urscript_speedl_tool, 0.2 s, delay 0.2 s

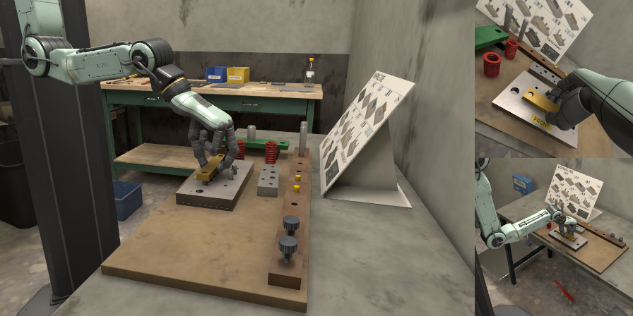R -53 245 676, 1 100 -1, 97 -1 -26, 23, tips 19 36 148, 31 78 150, 8 78 149, -14 51 67. Base. Camera 321, 0 33 94, 100 -2 0

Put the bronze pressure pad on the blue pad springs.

speedl(in_tool([-0.004, -0.002, 0.006, 0.00, 0.00, 0.00]), a=5)
rq_move(202)
set_thumb([-0.011, -0.123, 0.040])
set_index([0.009, 0.068, 0.018])
set_middle([0.005, 0.058, 0.023])
set_ring([0.000, -0.003, 0.000])
set_base([0.000, 0.000, 0.00])
